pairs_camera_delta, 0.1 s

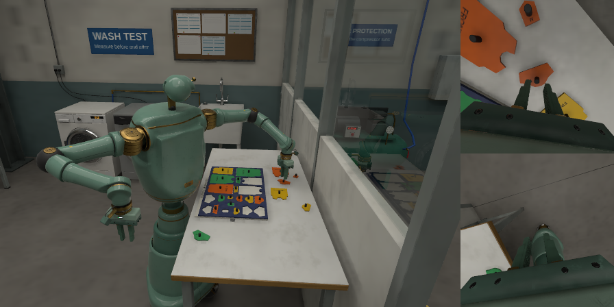R -387 314 1058, -1 92 39, -100 -5 9, 26. L 327 137 1715, -2 92 39, 36 37 -86, 26. Base. Camera 827, 1 -92 -39

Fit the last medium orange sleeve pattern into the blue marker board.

R: position x=+0 y=+0 z=+0 | L: position x=+1 y=+2 z=+1 rotation rx=+0.0 ry=+0.1 rz=-0.2 | base forward=+0 left=+0 turn_left=+0.0
